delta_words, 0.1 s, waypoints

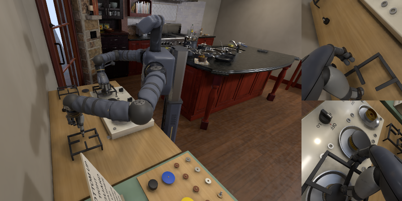R -308 535 1049, -7 99 13, 50 15 -85, 47, tips 15 14 125, 24 76 126, 7 76 125, -10 42 56, -22 42 51. L -340 564 640, 8 99 -13, 50 -15 -85, 62, tips 15 -9 125, 24 -85 125, 7 -85 125, -10 -40 66, -21 -39 59. Base. Camera 645, 3 50 87, 100 -5 0

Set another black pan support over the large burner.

R right 1 down 8 near 1 tipaway 2 cw 1 close 15t503538489i498480495m499481494r500499501l500500500 L down 15 away 1 cw 1 open 1t500500500i500500500m500500501r500500500l501501500 B500500500
